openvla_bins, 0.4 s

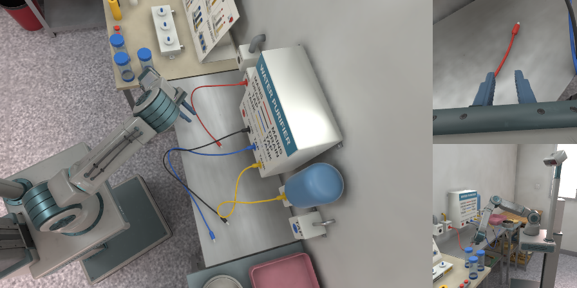R -108 -118 1077, 66 58 48, -48 81 -32, 30. Base. Camera 1033, 10 -33 -94

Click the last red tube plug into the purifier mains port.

174 165 119 131 117 98 69 128 128 128
